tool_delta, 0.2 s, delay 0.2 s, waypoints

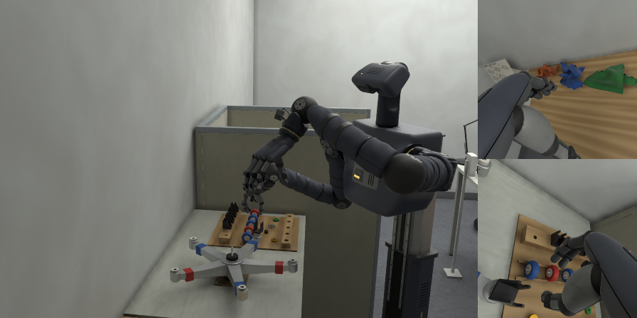R 67 740 1901, 10 98 15, -84 1 54, 44, tips 15 17 124, 24 76 125, 7 76 126, -10 40 66, -21 39 59. L 74 392 1204, 0 100 0, 90 0 43, 96, tips 15 12 123, 21 -106 124, 4 -106 125, -13 -107 122, -28 -104 102. Base. Camera 1672, 0 26 97, 100 0 0

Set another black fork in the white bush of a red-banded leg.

R464547511503509526501t500500500i500500500m500500500r500500500l501500499 L500500500 B500500500
